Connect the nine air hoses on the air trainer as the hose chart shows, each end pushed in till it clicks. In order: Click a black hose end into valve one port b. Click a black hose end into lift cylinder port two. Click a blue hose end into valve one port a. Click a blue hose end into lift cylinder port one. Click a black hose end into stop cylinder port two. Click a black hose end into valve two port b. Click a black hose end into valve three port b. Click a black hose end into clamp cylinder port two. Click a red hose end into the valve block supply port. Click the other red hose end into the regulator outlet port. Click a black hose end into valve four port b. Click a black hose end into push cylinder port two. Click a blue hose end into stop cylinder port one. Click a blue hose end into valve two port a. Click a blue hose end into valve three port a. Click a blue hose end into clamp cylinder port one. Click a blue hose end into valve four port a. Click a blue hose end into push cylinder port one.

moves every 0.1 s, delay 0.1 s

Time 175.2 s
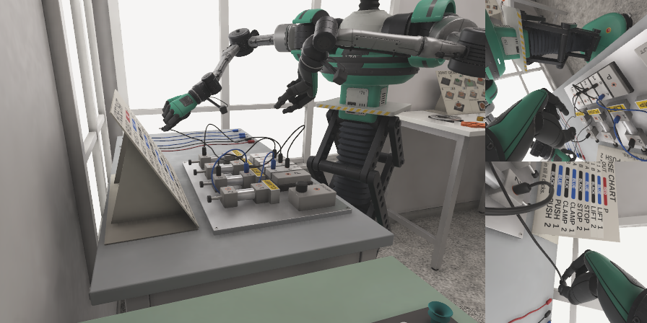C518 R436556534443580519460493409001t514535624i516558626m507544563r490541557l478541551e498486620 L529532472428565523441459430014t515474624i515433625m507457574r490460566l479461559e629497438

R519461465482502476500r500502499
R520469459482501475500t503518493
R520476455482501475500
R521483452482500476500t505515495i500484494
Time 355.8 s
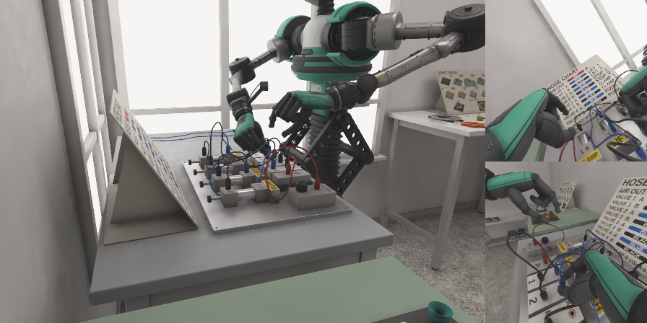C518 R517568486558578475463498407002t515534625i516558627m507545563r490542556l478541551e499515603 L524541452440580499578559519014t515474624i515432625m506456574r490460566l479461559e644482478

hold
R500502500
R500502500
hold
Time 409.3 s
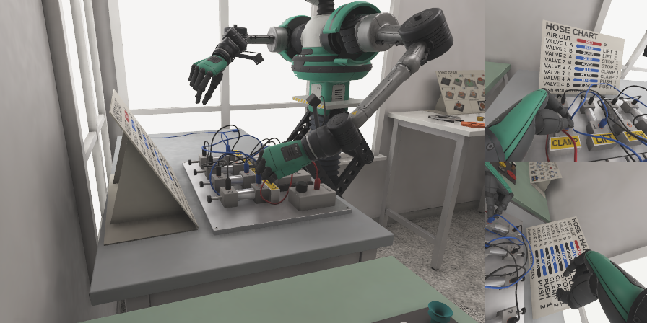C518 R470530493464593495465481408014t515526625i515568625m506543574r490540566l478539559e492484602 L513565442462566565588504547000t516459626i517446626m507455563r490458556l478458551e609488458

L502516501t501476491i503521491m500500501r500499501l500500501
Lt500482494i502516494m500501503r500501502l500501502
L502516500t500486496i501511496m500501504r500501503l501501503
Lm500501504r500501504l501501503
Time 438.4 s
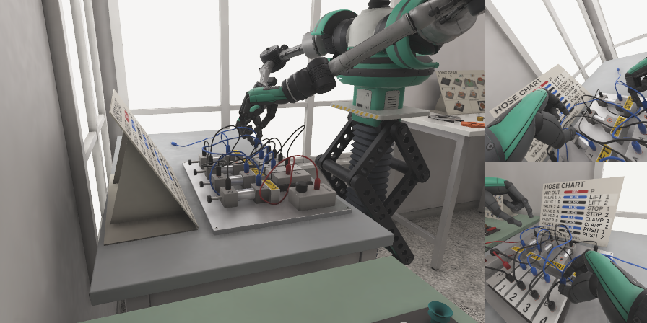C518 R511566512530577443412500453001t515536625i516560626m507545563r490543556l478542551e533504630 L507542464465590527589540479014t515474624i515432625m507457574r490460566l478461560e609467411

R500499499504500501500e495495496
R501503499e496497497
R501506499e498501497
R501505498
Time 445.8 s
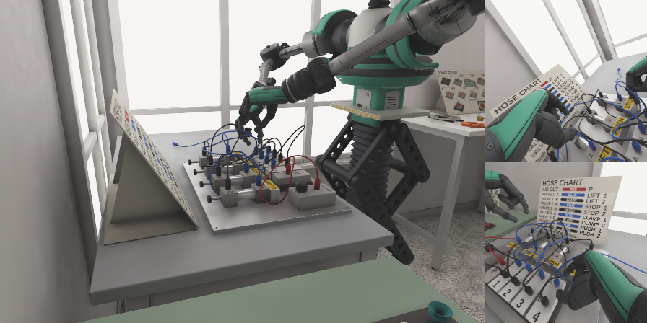C518 R508563518529580447412501453015t515525624i515568626m506543574r490541564l478540558e534498633 L507542464465590527589540479014t515474624i515432625m507457574r490460566l478461560e609467411

R487461529507493511500t500501500r500500502
R487464526511490516500
R487469522515487520500l501499501
R486475519517487523500
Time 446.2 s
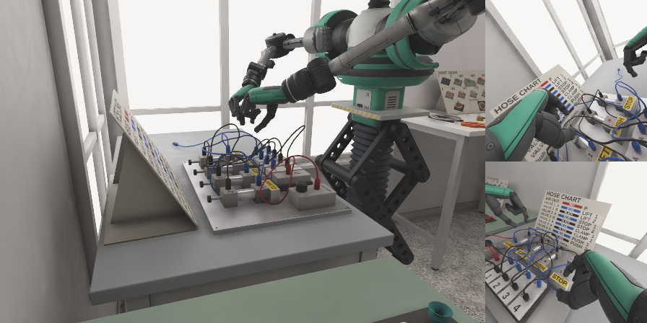C518 R502549529517591462419490442014t515526624i515568625m506543574r490541566l478540559e539488640 L507542464465590527589540479014t515474624i515432625m507457574r490460566l478461560e609467411

R484479516517488523500
R482482514517489523500
R479484513517490524500
R474486513518492524500e495491495
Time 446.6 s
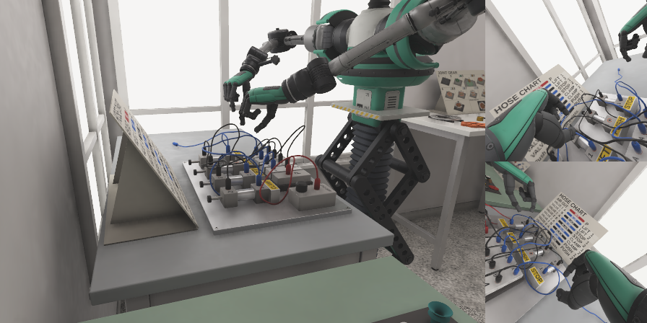C518 R493542537488598486435482426014t515526624i515568625m506543574r490541566l479539560e540484641 L507542464465590527589540479014t515474624i515432625m507457574r490460566l478461560e609467411

R469488512519494523500e491490491
R462491510521497522500
R457494509522500520500
R456497506521503516500
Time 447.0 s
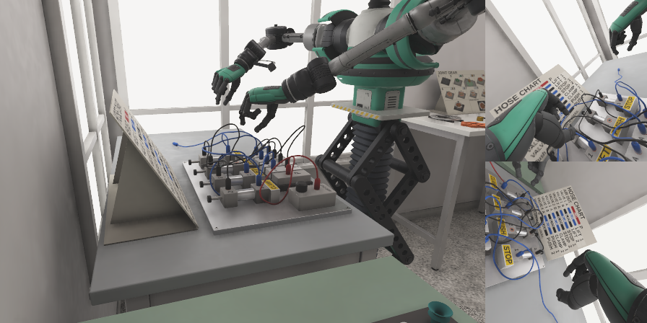C518 R477537542459590513445487418014t515526624i515568625m506543574r490541566l479539560e534480636 L507542464465590527589540479014t515474624i515432625m507457574r490460566l478461560e609467411

R460500503519505511500
R471501500515505506500
R482501499510505502500
R492501499505503500500
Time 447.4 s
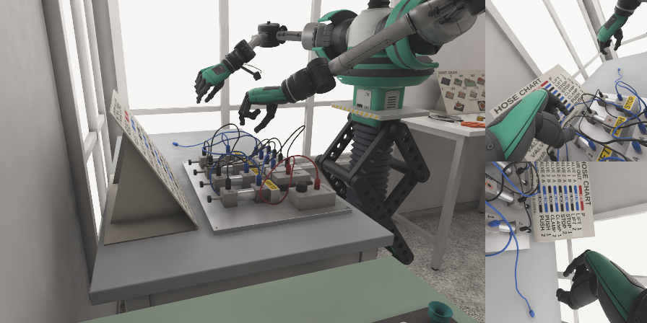C518 R464537544452580535440499420014t515526624i515568625m506543574r490541566l479539560e526479625 L507542464465590527589540479014t515474624i515432625m507457574r490460566l478461560e609467411

R498501500502501500500
hold
hold
hold
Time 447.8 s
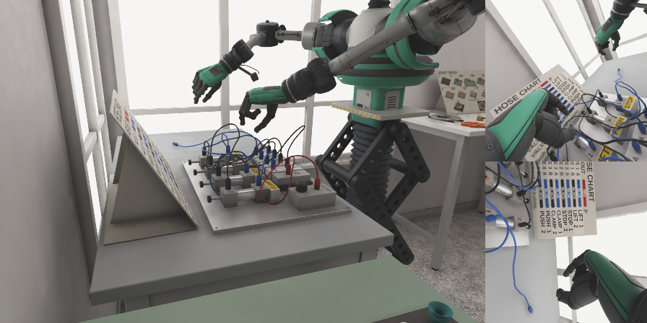C518 R463537544452580537440501420014t515526624i515568625m506543574r490541566l479539560e526478624 L507542464465590527589540479014t515474624i515432625m507457574r490460566l478461560e609467411

hold
B499498500
B496492500
B493483500
B489473500
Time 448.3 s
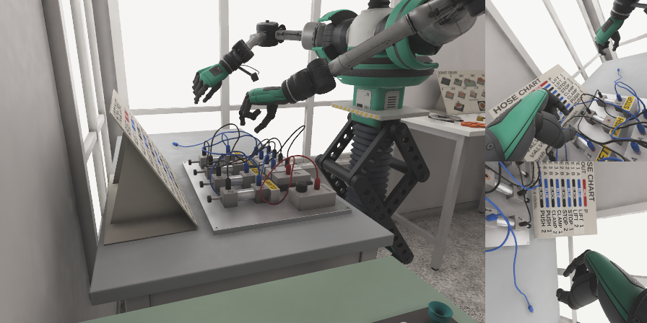C518 R464537546452580537440501420014t515526624i515568625m506543574r490541566l479539560e526478628 L507542466465590528589541480014t515474624i515432625m507457574r490460566l478461560e610467415

B486466501
B483460501
B482457501
B482456500
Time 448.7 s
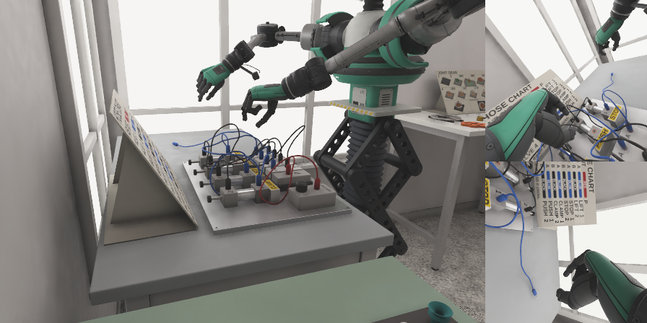C518 R465537565452580537440501420014t515526624i515568625m506543574r490541566l479539560e527478645 L509542485465590527589540480014t515474624i515432625m507457574r490460566l478461560e611467432

B482457500
B483460500
B485465501
R501499499 B489473501
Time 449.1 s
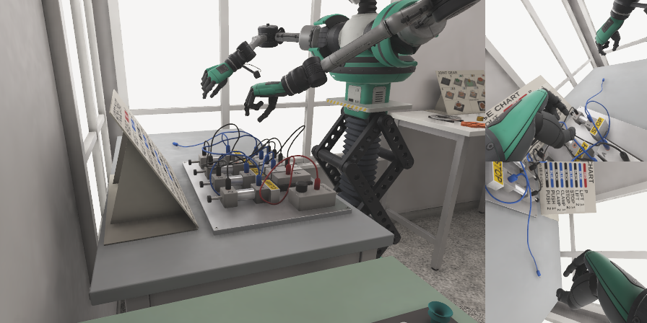C518 R467537583452580536440500420014t515526624i515568625m506543574r490541566l479539560e529478662 L511542503465590527589540480014t515474624i515432625m507457574r490460566l478461560e613467449

B492481500
B496491500
hold
hold
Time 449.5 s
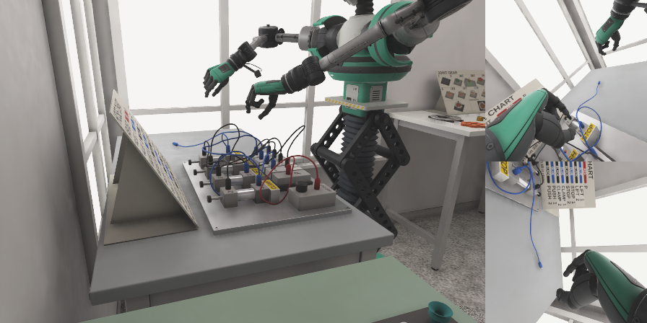C518 R467537588452580536440500420014t515526624i515568625m506543574r490541566l479539560e529478668 L511542508465590527589540480014t515474624i515432625m507457574r490460566l478461560e614467455

hold
hold
hold
R499500500501504498500 L500499500499500500500
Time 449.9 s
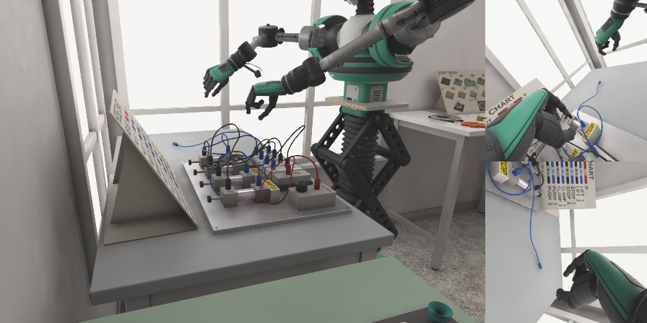C518 R467537587452580537440501420014t515526624i515568625m506543574r490541566l479539560e529478668 L511542508465590527589540480014t515474624i515432625m507457574r490460566l478461560e614467455

R495501497502508495500 L500500497498500500500
R488505493504514491500 L499500490497500501500
R480510492506519489500 L499500482496500501500
R470517490508520490500 L498499470494500501500
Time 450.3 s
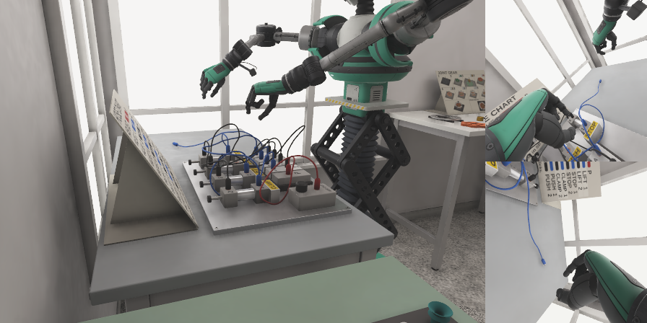C518 R463540586469582548427512433014t515526624i515568625m506543574r490541566l479539560e524478656 L511542504465591523589540478014t515474624i515432625m507457574r490460566l478461560e615466455

R463522488509518492500 L497498460492500502500
R461527488508514496500 L497498453492500502500
R462528489506508501500 L497498450492500501500
R465530492505502507500 L497498449492500501500
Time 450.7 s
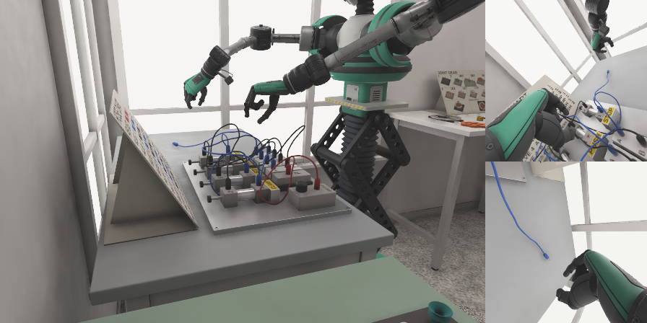C518 R448550582487577562416525452014t515526624i515568625m506543574r490541566l479539560e519483632 L509541485462592513588540474014t515474624i515432625m507457574r490460566l478461560e620467454

R468530494504497511500 L496498450492500502500
R471533497503493514500 L497498451492500502500
R475535499501490517500 L497498452492500502500
R483536501500488518500 L497499460492500501500
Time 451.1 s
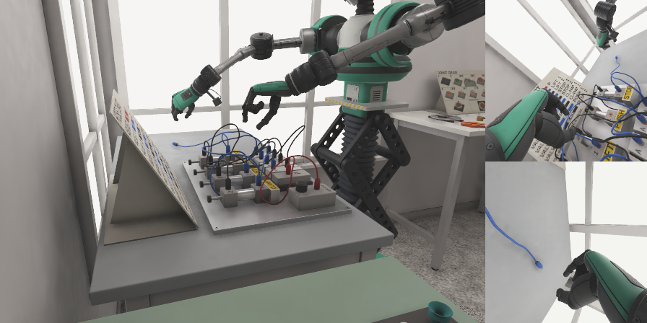C518 R435563580470571564416512447014t515526624i515568625m506543574r490541566l479539560e519492623 L508540464460591503587539469014t515474624i515432625m507457574r490460566l478461560e624472453

R491534501500488516500 L498499471493500501500
R496527501499492511500 L499498485495500501500
R499518501499496505500 L500499494497500501500
R500509501
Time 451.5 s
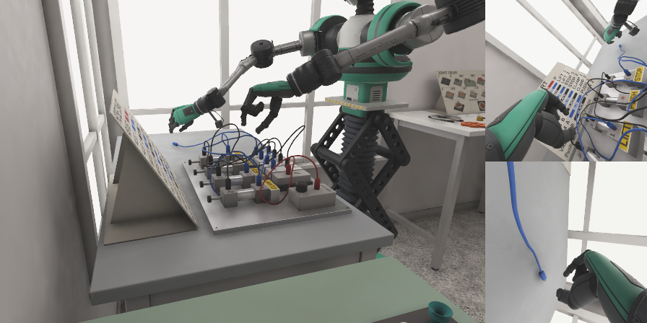C518 R432574581453565560421499438014t515526624i515568625m506543574r490541566l479539560e520499623 L507540456459591496586538466014t515474624i515432625m507457574r490460566l478461560e624473453

R501504500
L500500500
hold
R500500501
hold
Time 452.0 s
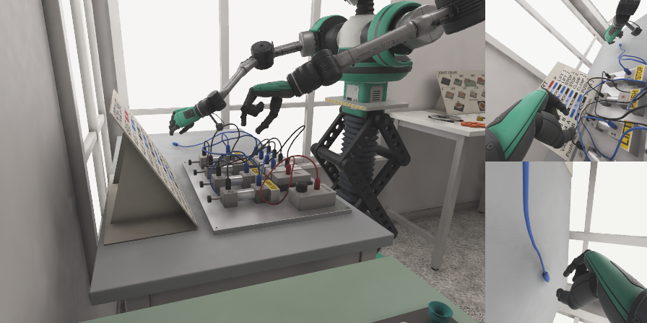C518 R432575581452565559422499438014t515526624i515568625m506543574r490541566l479539560e521500623 L507540455458591496586538466014t515474624i515432625m507457574r490460566l478461560e624473453

hold
hold
R500504500
R500510499
R500517499500499500500
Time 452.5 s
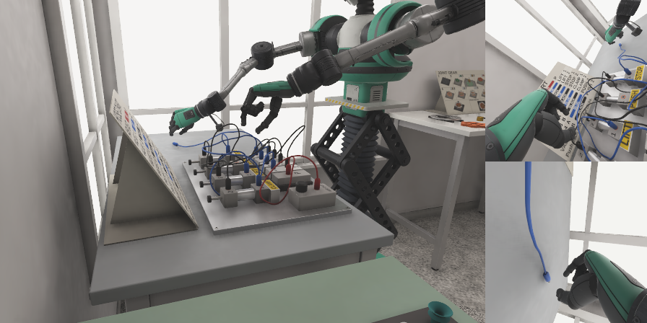C518 R432577581452565559422499438014t515526624i515568625m506543574r490541566l479539560e521501622 L507540455458591496586538466014t515474624i515432625m507457574r490460566l478461560e624473453

R499520499
R499519499
R500516499
R501513499
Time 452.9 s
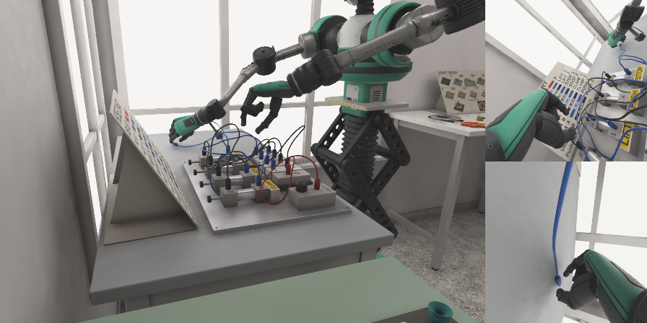C518 R432585580452565559422499437014t515526624i515568625m506543574r490541566l479539560e523506618 L507540455458591496586538466014t515474624i515432625m507457574r490460566l478461560e624473453

R501509500
R501505500
R500504501 L500500500
Rt502500500
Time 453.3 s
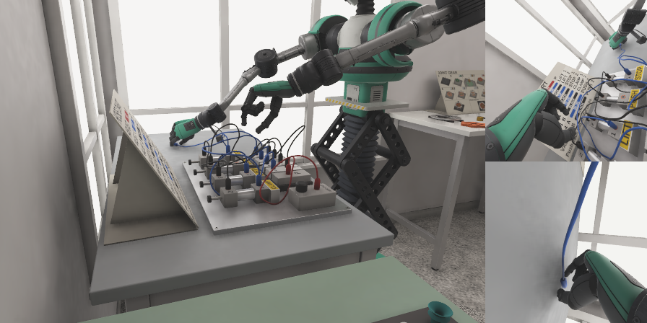C518 R432587580451564559422499437014t513526624i515568625m506543574r490541566l479539560e524508616 L508540455458591496586538466014t515474624i515432625m507457574r490460566l478461560e624473453

Rt503500500i501499500
Rt502502500i500497500
R500505501t502504500i501495500
R500506501i501495500
Rt502505500i501494500
Rt502504500i501493500
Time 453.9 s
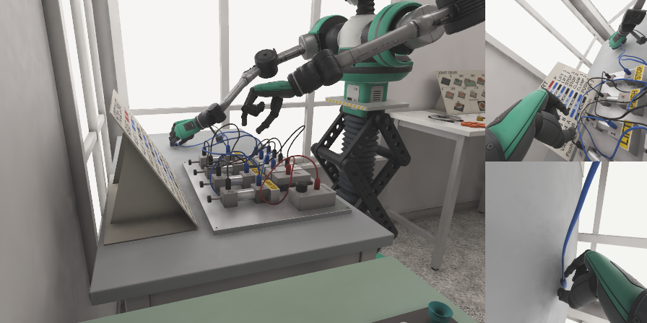C518 R432587580451564559422498437010t513529624i515566626m506543574r490541566l479539560e524508616 L508540455458591496586538466014t515474624i515432625m507457574r490460566l478461560e624473453

Rt502504500i501492499
Rt501504500i501491499
Rt501504500i501490499
Rt501505500
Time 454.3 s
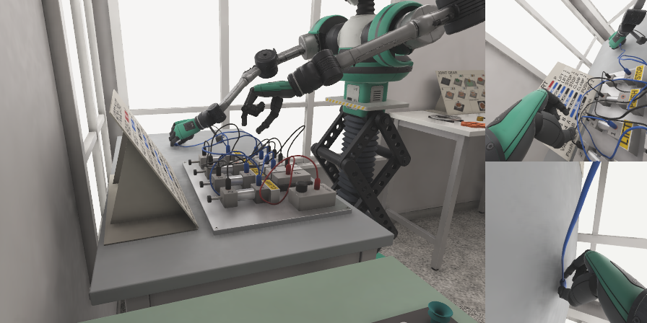C518 R431586579450564559422498437005t514533624i515564627m506543574r490541566l479539560e524508616 L508540455458591496586538466014t515474624i515432625m507457574r490460566l478461560e624473453

Rt501504500i502488499
Rt501505500i502488498
Rt501503500
Rt501505498i502487496
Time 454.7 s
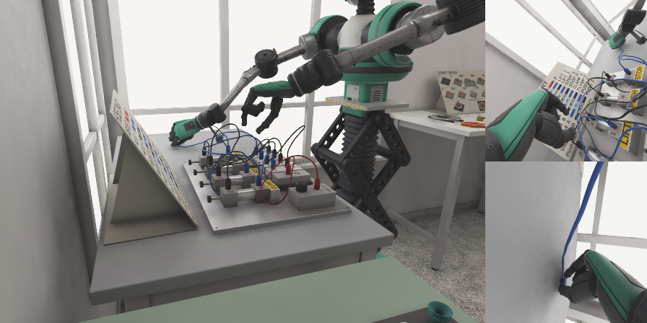C518 R431586579450564559422498437001t514536625i515562628m506543574r490541566l479539560e524508616 L508540455458591496586538466014t515474624i515432625m507457574r490460566l478461560e624473453

Rt502509496i503482494m500500497r500500497l500500498
R502506503t503514495i504477492
R504500501t502515495i504475491m500500497r500500497l501500497
R506491498t502515495m500500497r500500497l501501497
